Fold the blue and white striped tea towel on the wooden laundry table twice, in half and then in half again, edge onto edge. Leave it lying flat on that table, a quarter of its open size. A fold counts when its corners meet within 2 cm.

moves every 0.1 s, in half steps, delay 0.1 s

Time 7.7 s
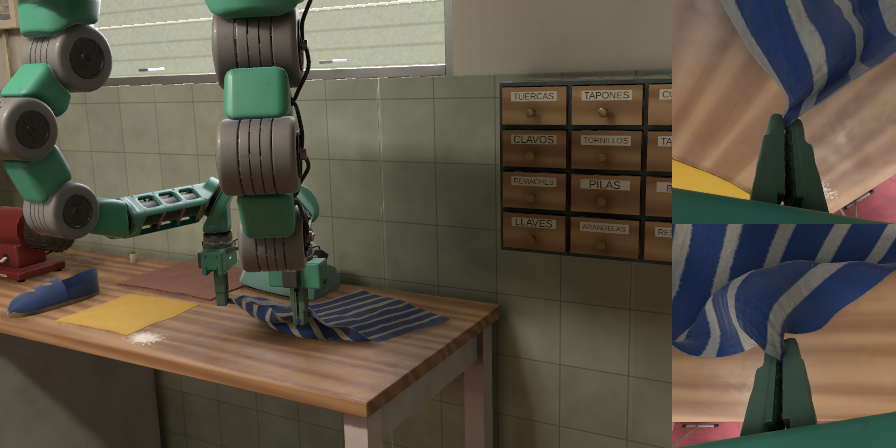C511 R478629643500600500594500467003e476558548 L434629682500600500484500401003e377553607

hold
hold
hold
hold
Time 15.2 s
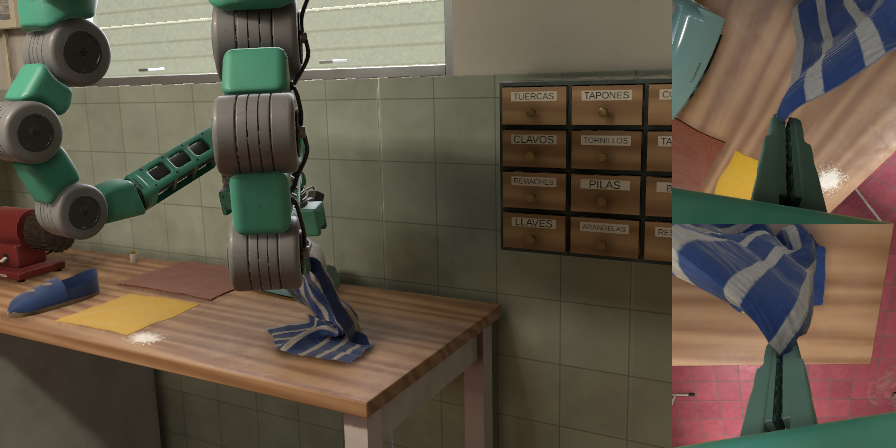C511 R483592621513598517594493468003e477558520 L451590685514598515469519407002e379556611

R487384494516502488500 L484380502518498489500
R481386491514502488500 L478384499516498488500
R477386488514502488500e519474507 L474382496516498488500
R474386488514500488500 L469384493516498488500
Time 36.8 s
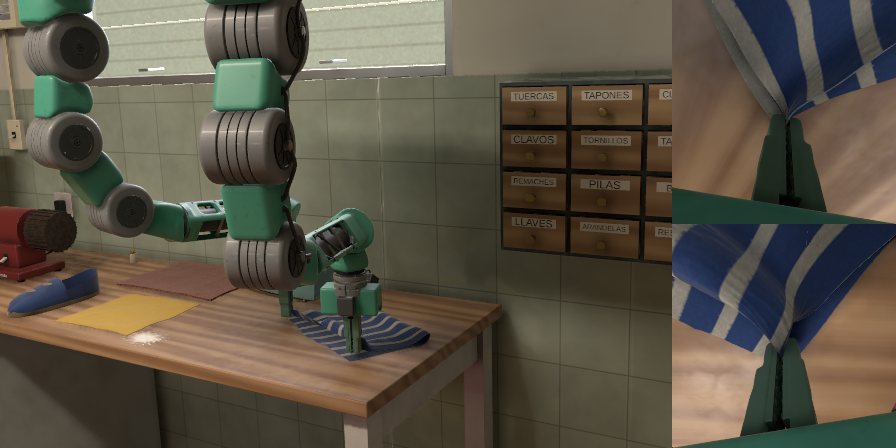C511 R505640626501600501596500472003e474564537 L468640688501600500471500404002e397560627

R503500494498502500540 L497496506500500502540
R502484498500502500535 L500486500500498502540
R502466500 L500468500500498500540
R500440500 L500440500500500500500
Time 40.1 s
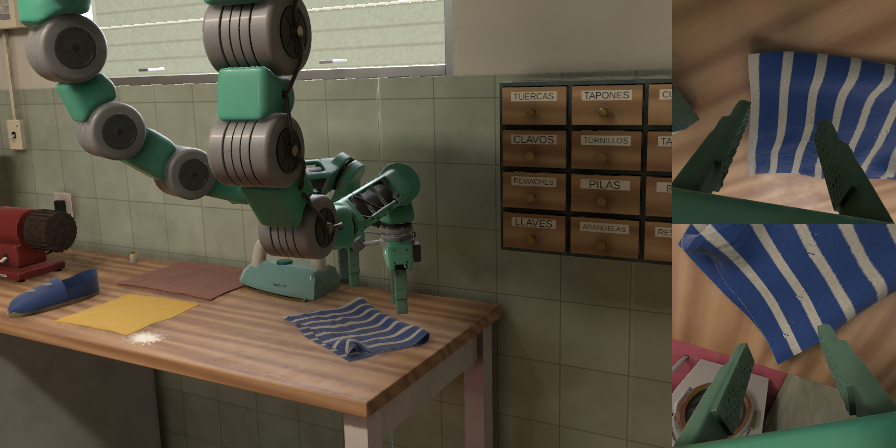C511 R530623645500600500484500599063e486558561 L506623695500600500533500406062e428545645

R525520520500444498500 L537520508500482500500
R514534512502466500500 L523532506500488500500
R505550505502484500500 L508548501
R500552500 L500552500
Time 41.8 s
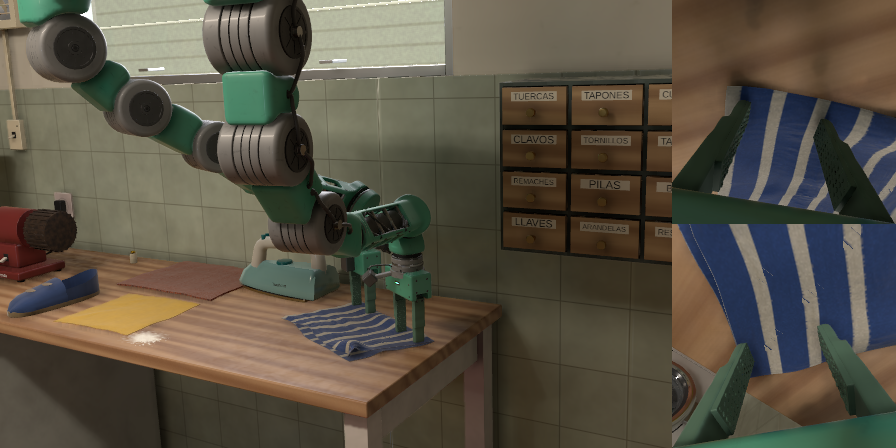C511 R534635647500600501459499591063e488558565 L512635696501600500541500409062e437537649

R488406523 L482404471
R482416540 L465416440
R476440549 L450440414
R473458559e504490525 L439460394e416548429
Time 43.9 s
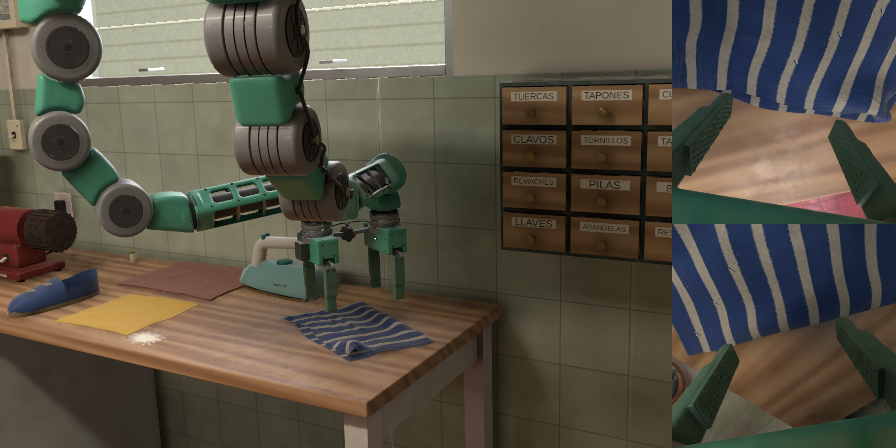C511 R525626673500600500459500591097e492549585 L488626656500600500541500409096e400559622

R504562503 L502560498
R502544500 L500544500
R500528500 L502526500
R500520500 L498522500
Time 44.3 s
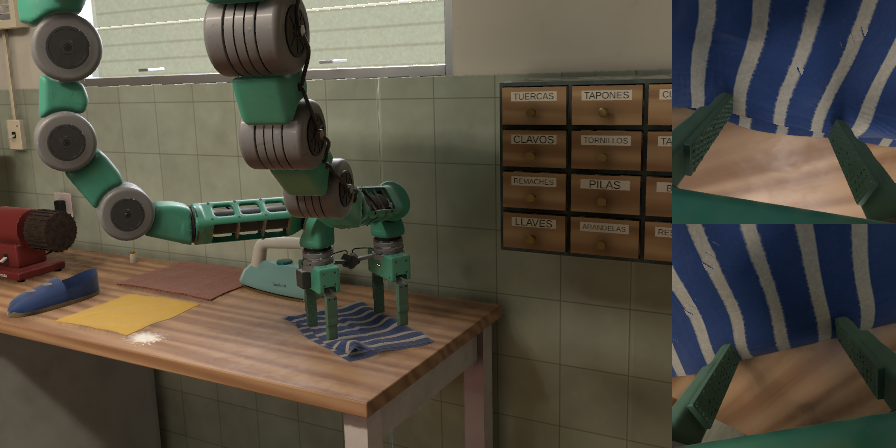C511 R526637673500600500459500591097e493548588 L489637656500600500541500409096e401560623

R500512500
R500506500500498500500 L498508500500498500500
L498508500
hold
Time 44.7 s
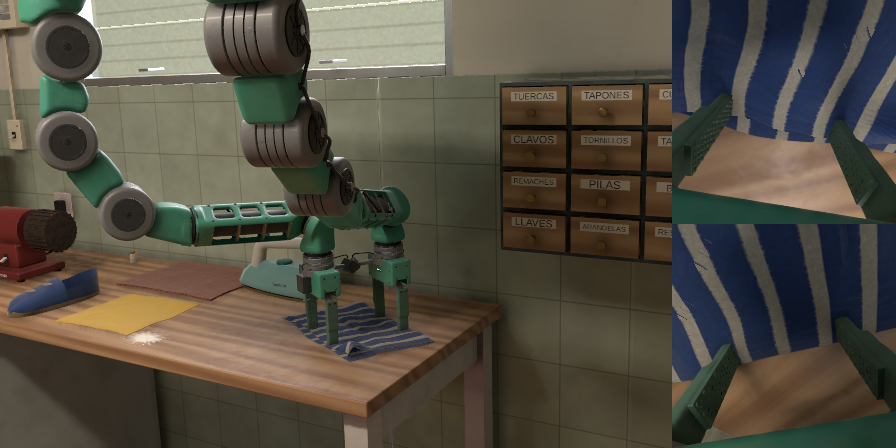C511 R526638673500600500458500591096e493547588 L489638656500600500542500409095e401560623

hold
R498506498500500500460 L498508500500500500460
R498508498500500500490 L498510500500500500490
R498510498500500500490 L498512500500500500490
R498512498500500500490 L496514499500500500490
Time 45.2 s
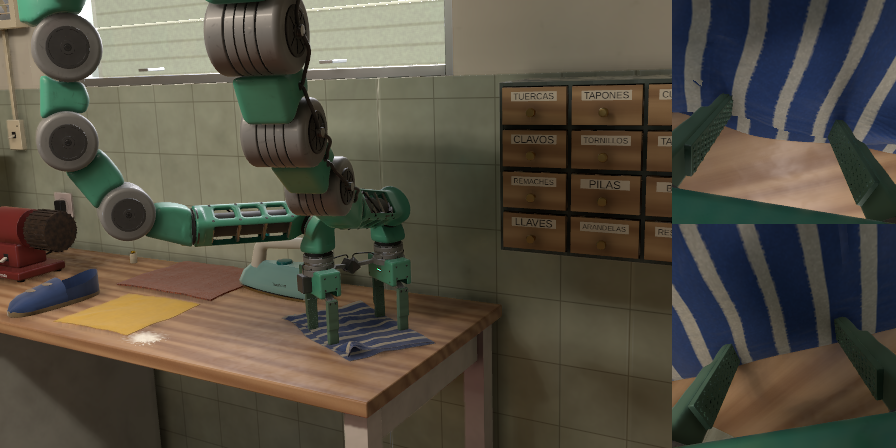C511 R526639674500600500458500591089e494547589 L489638656501600500542500409092e401560623

R499512496500500500490 L496516497500500500490
R499512496500500500490 L494516497500500500490
R499514496500500500490 L494518497500502502490
R497516495500500500490 L492520497500502502490
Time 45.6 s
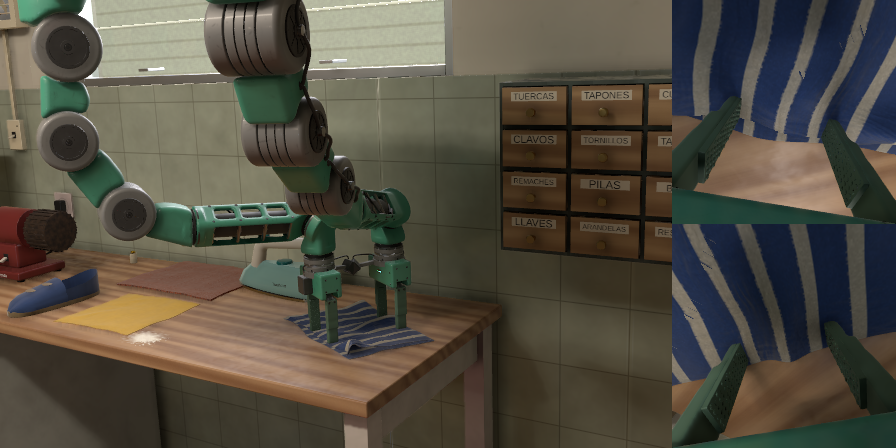C511 R526639674500600500458500591069e494547589 L489639656501600500542500409074e401560623

R497516495500500500490 L492520497500500502490
R497516493500500500490 L491520495500500502490
R497518493500500500490 L491520495500500502490
R495518491500500500490 L491520495500500502490
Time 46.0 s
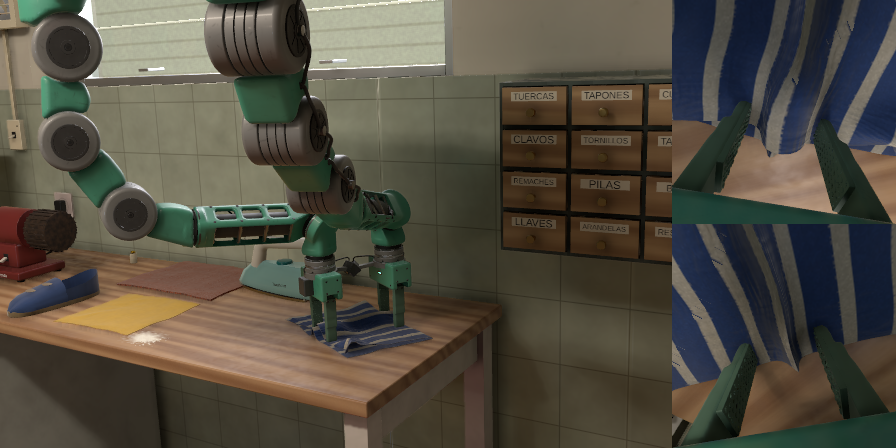C511 R526640674501600501458500591051e494547590 L490640656501600501541500409055e402560623

R495518491500500500490 L488520496500500502490
R495516491500500502490 L488520496500500502490
R495516491498500502490 L488520496500500502490
R495514493498500500490 L488518496500500502490
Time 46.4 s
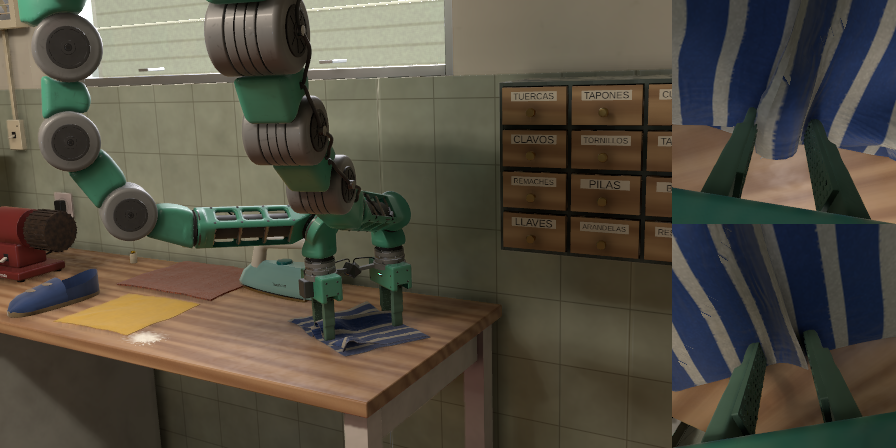C511 R526641674500600500458500591033e494547590 L490641656501600501542500409035e402560623

R493512493500500500490 L488516496500500502490
R493512493500500500490 L490514497500500502490
R495510493500500500490 L490512497500500502490
R497508495500500500490 L490512497500500502490
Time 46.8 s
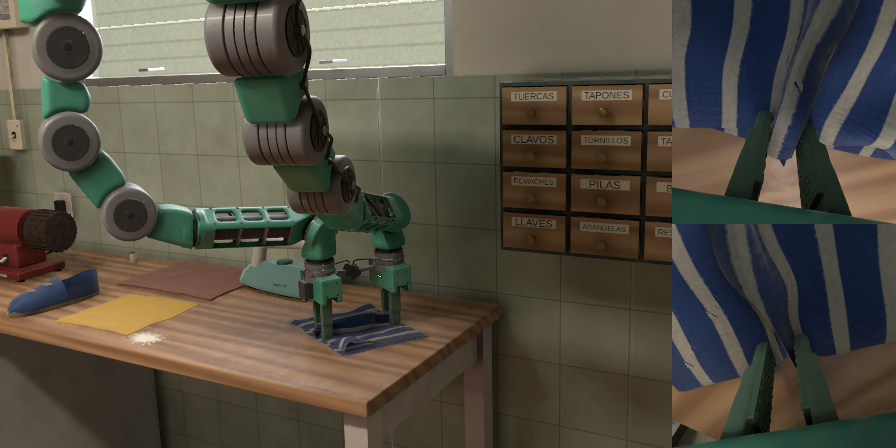C511 R526642674501600500458500591017e494547590 L490641656501600501542500409022e402560623

R497508495500500500492 L490512497500500502490
R499506496500500502494 L493512495498500502490
L492510497498500502490
hold
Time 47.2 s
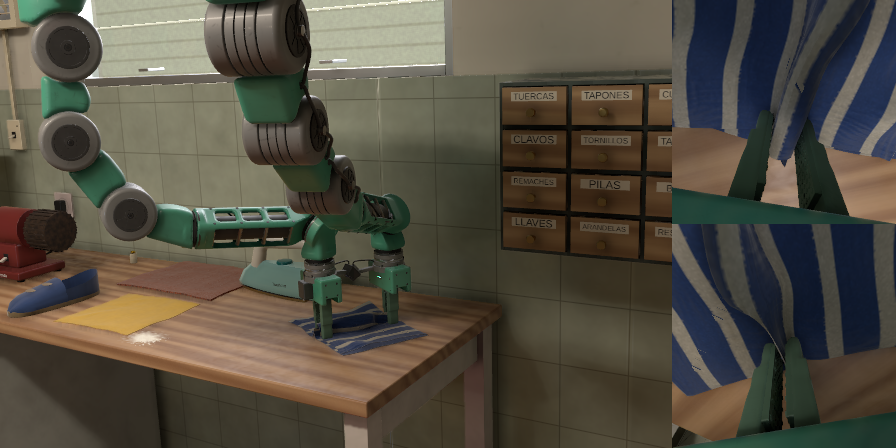C511 R526642674500600501458500591006e494547590 L489641656501600500542500409021e402560623

hold
hold
R499504496500500500490
hold
hold
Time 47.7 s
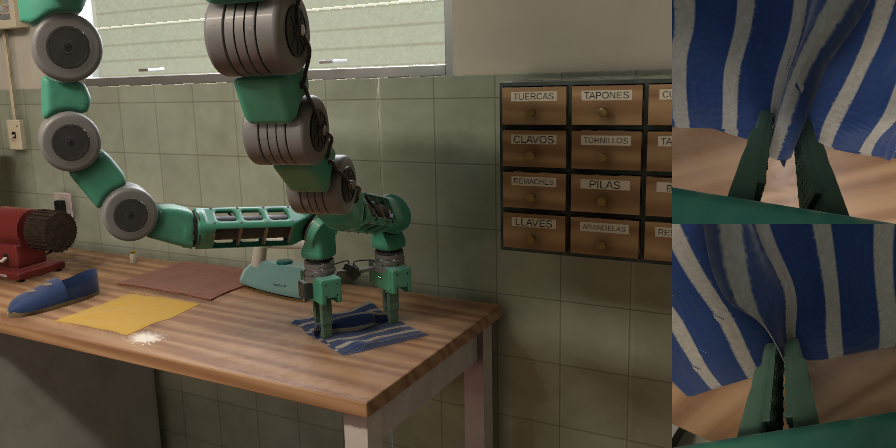C511 R526642673500600501458499591005e494547590 L489641656501600500542499409021e402560623

hold
hold
L492508497
L494506497
L494504497
L496502497
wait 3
L498498500500500500523
L498494500
L498494500
L498492502
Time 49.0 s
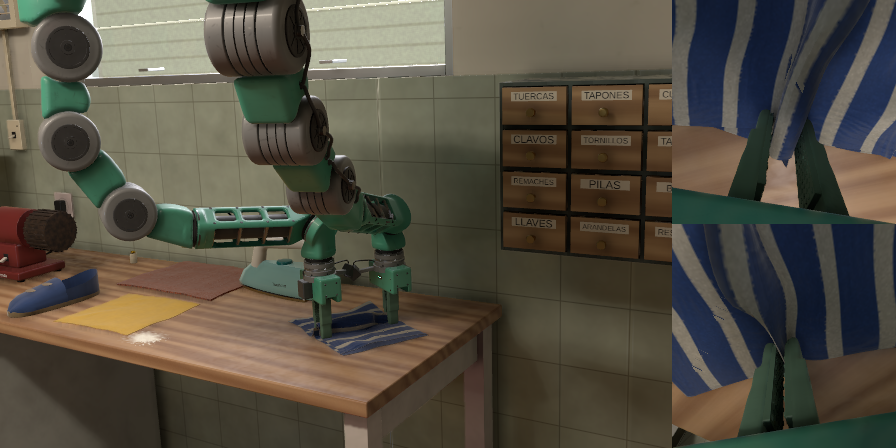C511 R526642673500600501458499591005e494547590 L489641656501600500542500409021e402560623

L495494505
L494494511
L494496511
L496496512
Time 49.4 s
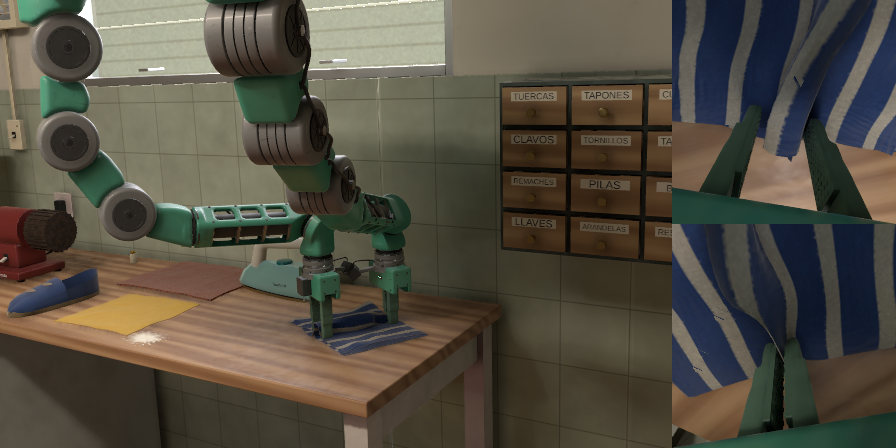C511 R526642673500600501458499591005e494547590 L488640658501600500542500409044e401560623

hold
L498500502
hold
hold
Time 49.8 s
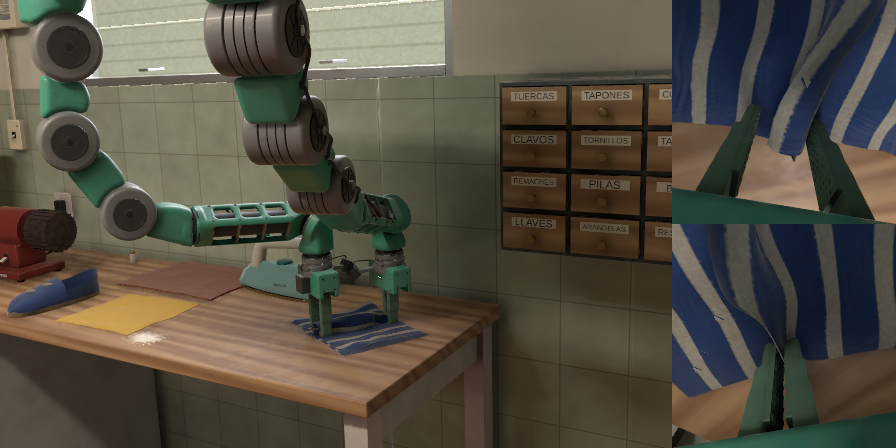C511 R526642673500600501458499591005e494547590 L488639659501600500542500409044e401560623

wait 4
L502506500
L502510500
L502512500
L500510500
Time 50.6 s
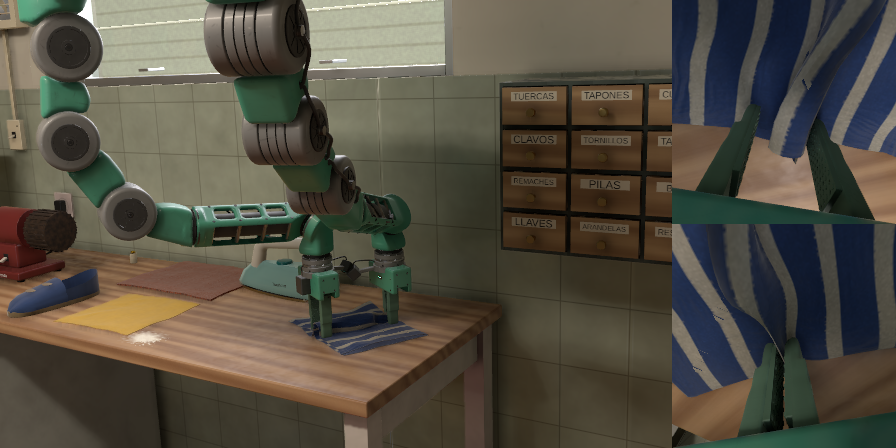C511 R526642673500600501458499591005e494547590 L488640659501600500542500409044e402560623

hold
R498504498498500500500
hold
hold
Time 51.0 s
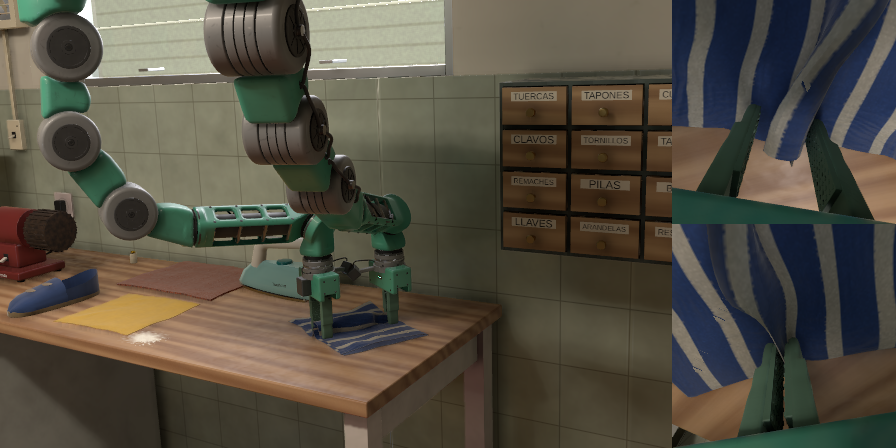C511 R526642673500600500458500591005e494547590 L488640659501600500542500409043e402560624

hold
L498504500500500500540
L498502500500500500540
L498500500500500500540
L498498500500500500540
L498496500500500500540
L498496500500500500537
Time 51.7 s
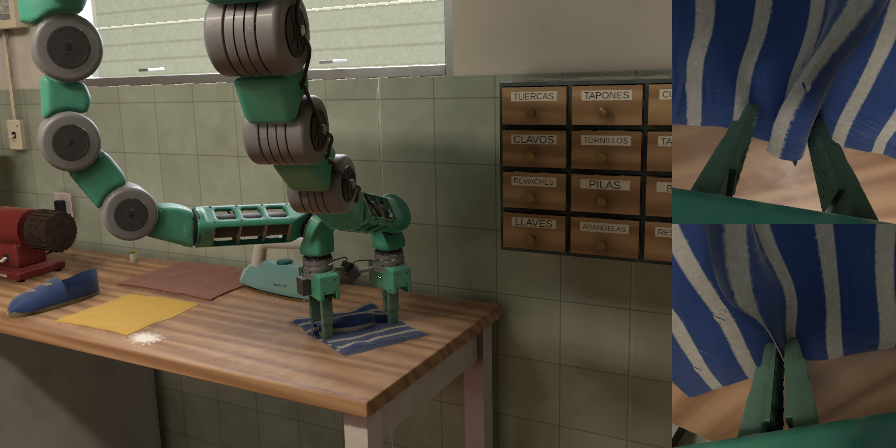C511 R526642673500600500458500591005e494547590 L488640659501600500542500409055e402560623

hold
L498500498
hold
hold
